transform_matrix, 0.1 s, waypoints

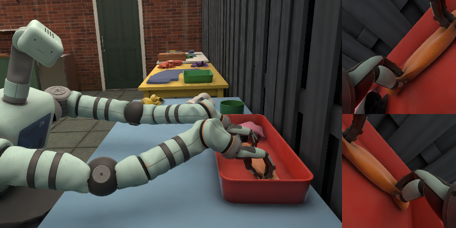R 844 -81 30, 32 0 -95, 95 0 32, 2, tips 13 35 103, 18 51 104, 3 49 104. L 844 84 30, 32 0 -95, -95 0 -32, 8, tips 13 -29 104, 18 -48 105, 4 -52 104. Base. Camera 635 -772 425, -5 96 -29, 100 4 -4
right matrix: 0.005 0.946 0.325 0.844 1.000 -0.004 -0.005 -0.081 -0.003 0.325 -0.946 0.030; gripper: 0.002; thumb: 0.013 0.035 0.103; index: 0.018 0.051 0.104; middle: 0.003 0.049 0.104
left matrix: 0.000 -0.947 0.323 0.844 -1.000 0.002 0.005 0.084 -0.005 -0.323 -0.947 0.030; gripper: 0.008; thumb: 0.013 -0.029 0.104; index: 0.018 -0.048 0.105; middle: 0.004 -0.052 0.104
base: 0.000 0.000 0.000

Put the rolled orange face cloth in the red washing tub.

right matrix: 0.005 0.946 0.324 0.847 1.000 -0.004 -0.005 -0.081 -0.004 0.324 -0.946 0.029; gripper: 0.000; thumb: 0.014 0.041 0.100; index: 0.017 0.047 0.103; middle: 0.003 0.048 0.103
left matrix: -0.001 -0.945 0.326 0.848 -1.000 0.000 -0.001 0.085 0.001 -0.326 -0.945 0.030; gripper: 0.000; thumb: 0.014 -0.040 0.101; index: 0.017 -0.040 0.102; middle: 0.004 -0.052 0.103
